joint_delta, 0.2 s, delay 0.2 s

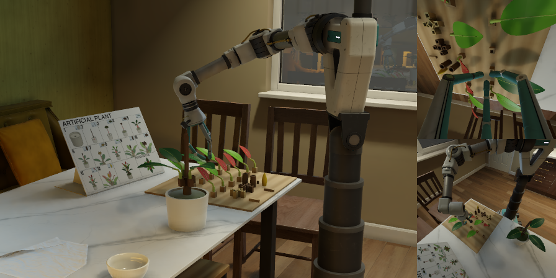R joints 67 75 -93 76 -93 82 -112, 363 -549 111, -32 -6 -95, 40 -91 -8, 16, tips 0 -14 199, 13 7 200, -12 7 199. Torso joints 467. Base. Camera 656 1736 698, -13 -97 -22, -99 13 1

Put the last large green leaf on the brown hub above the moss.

R478513494495503472483501t500501500i500500500m500500500 B500500500
